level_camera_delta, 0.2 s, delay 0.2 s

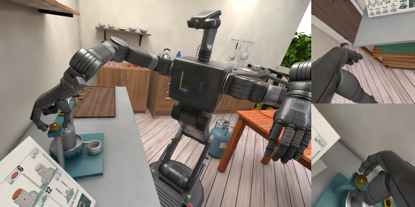R -286 305 404, 0 100 0, -92 0 -38, 38, tips 15 20 124, 24 73 125, 7 73 126, -10 40 64, -21 38 59. L 365 241 340, 0 100 0, 60 0 80, 96, tips 15 12 123, 21 -106 124, 4 -106 125, -13 -107 122, -28 -104 102. Base. Camera 535, 5 42 91, 99 -13 0

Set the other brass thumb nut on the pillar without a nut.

R499481503500500500504t500498500i500502500m500502500r500500502l500500501 L500500500 B500500500
